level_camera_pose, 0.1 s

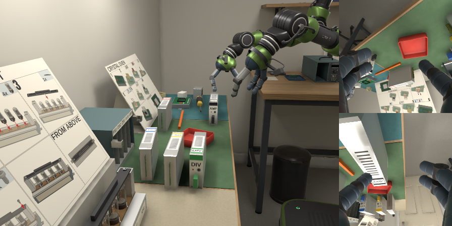R 236 300 1241, -9 88 -47, 98 0 -19, 70, tips 0 -44 145, 12 43 146, -12 43 146. L 235 227 914, -26 91 33, -79 0 -61, 69, tips 0 44 146, 12 -43 147, -12 -43 147. Base. Camera 1286, -1 31 95, 100 2 0
R559575560491588453598500481070t500500500i500500500m500500500 L559557478474591533421500439069t500500500i500500500m500500500 B500500500

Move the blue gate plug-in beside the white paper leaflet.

R559575561491588453598500481070t500499500 L559556479474591533421500439069 B508513503
